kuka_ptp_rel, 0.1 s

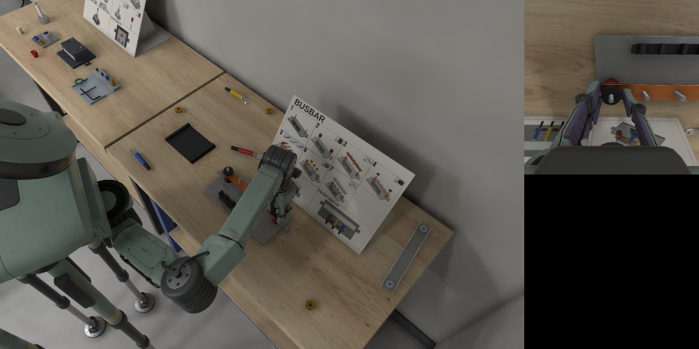R joints 74 111 -79 107 -67 94 17, 662 -126 64, 0 -1 -100, -34 94 -1, 36. Torso joints 578. Base. Camera 368 -636 1086, 25 52 -82, 90 -43 0

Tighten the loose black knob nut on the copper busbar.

PTP_REL {A1 -0.01, A2 0.00, A3 -0.02, A4 -0.07, A5 0.00, A6 0.03, A7 -0.06}
